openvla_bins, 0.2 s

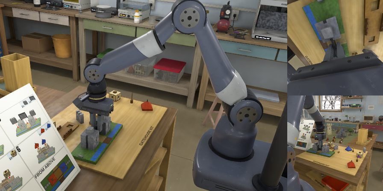R -171 117 980, -7 89 45, -95 -20 25, 14. Base. Camera 622, 7 -89 -45

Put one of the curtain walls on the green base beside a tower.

129 117 123 128 128 128 32 128 128 128
